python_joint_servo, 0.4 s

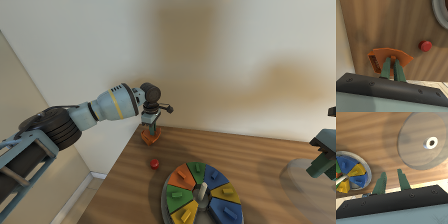R joints 121 70 -76 118 -77 108 51, 399 -348 198, 1 -1 -100, -1 -100 1, 31. L joints 111 24 -82 72 86 -97 -51, 594 154 95, -1 1 -100, -99 15 1, 11. Torso joints 442. Base. Camera 182 14 477, 84 13 -53, 15 -99 0
right.servo_j([2.114, 1.214, -1.331, 2.065, -1.348, 1.885, 0.898])
right.gripper.move(0.031)
left.servo_j([1.931, 0.418, -1.434, 1.261, 1.507, -1.690, -0.886])
left.gripper.move(0.011)
torso.move(0.442)
base.move(0.000, 0.000, 0.000)

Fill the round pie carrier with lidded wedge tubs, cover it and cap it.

right.servo_j([2.114, 1.215, -1.332, 2.065, -1.348, 1.884, 0.896])
left.servo_j([1.933, 0.406, -1.433, 1.245, 1.505, -1.690, -0.935])
left.gripper.move(0.000)
